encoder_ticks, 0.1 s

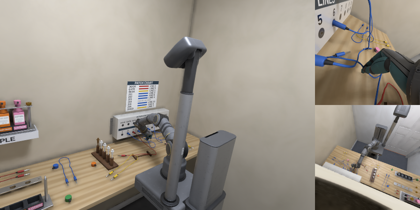R joints 25 68 18 55 116 -67 -45, 583 -265 57, 23 -12 -97, -44 -90 1, 0, tips 12 34 106, 14 44 106, 6 37 55. Torso joints 577. Base. Camera -471 729 777, 68 -69 -26, -68 -72 11
2328,2825,2258,2673,3367,1284,1536,0,12,34,106,14,44,106,6,37,55,577,0,0,2048

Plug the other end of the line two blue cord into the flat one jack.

2334,2801,2263,2687,3371,1276,1527,0,15,56,98,18,23,97,6,37,54,577,0,0,2048
